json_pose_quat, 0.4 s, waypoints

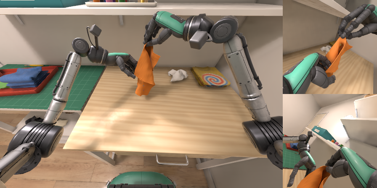R 554 -20 336, 42 57 -70, 41 57 71, 0, tips 13 37 124, 21 46 124, 5 48 124, -12 47 122, -28 49 109. L 529 26 210, -40 -66 -64, -86 52 0, 25, tips 15 -27 124, 21 -67 125, 4 -67 125, -13 -67 122, -28 -69 109. Base. Head 0 36. Camera 169 0 458, 68 0 -73, 0 -100 0
{"right": {"position": [0.554, -0.020, 0.336], "rotation": [0.122, 0.284, 0.877, 0.367], "gripper": 0.000, "thumb": [0.013, 0.037, 0.124], "index": [0.021, 0.046, 0.124], "middle": [0.005, 0.048, 0.124], "ring": [-0.012, 0.047, 0.122], "little": [-0.028, 0.049, 0.109]}, "left": {"position": [0.529, 0.026, 0.210], "rotation": [0.370, 0.444, -0.788, 0.210], "gripper": 0.025, "thumb": [0.015, -0.027, 0.124], "index": [0.021, -0.067, 0.125], "middle": [0.004, -0.067, 0.125], "ring": [-0.013, -0.067, 0.122], "little": [-0.028, -0.069, 0.109]}, "base": [0.000, 0.000, 0.000], "head": [0.001, 0.628]}

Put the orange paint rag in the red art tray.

{"right": {"thumb": [0.019, 0.069, 0.110], "index": [0.019, 0.030, 0.116], "middle": [0.005, 0.040, 0.121], "ring": [-0.012, 0.046, 0.122], "little": [-0.027, 0.050, 0.109]}, "left": {"gripper": 0.016, "thumb": [0.015, -0.031, 0.124], "index": [0.021, -0.061, 0.125], "middle": [0.004, -0.061, 0.125], "ring": [-0.013, -0.060, 0.122], "little": [-0.028, -0.062, 0.109]}}
